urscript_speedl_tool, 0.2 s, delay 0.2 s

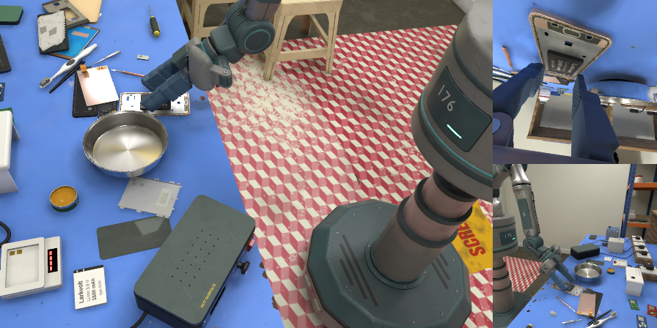R -132 613 644, -74 64 -21, 20 -9 -98, 51. Camera 643, 8 77 63, 100 -10 0

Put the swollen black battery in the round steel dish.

speedl(in_tool([0.005, 0.002, 0.003, 0.00, 0.00, 0.00]), a=5)
rq_move(111)
